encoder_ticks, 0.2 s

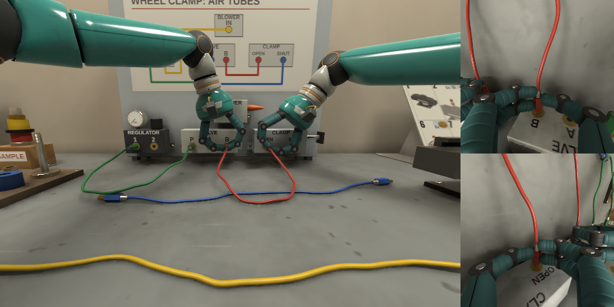R joints 92 52 -54 70 105 -70 -60, 647 -94 53, 11 59 -80, -8 80 59, 5, tips 0 -13 130, 12 8 130, -12 10 131. L joints 105 36 -62 65 85 -79 -42, 646 7 52, 16 -28 -95, 7 96 -27, 5, tips 0 13 130, 12 -8 130, -12 -10 131. Torso joints 405. Base. Head 0 12. Camera 191 0 137, 98 0 -21, 0 -100 0
3099,2635,1436,2841,3238,1254,1369,5,0,-13,130,12,8,130,-12,10,131,3239,2454,1347,2785,3017,1149,1566,5,0,13,130,12,-8,130,-12,-10,131,405,0,0,2048,2049,2184

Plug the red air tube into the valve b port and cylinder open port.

3104,2625,1436,2817,3238,1250,1357,0,0,2,120,12,-3,123,-12,-4,123,3243,2443,1348,2757,3019,1148,1549,0,0,-3,118,12,4,122,-12,5,122,405,0,0,2048,2049,2184
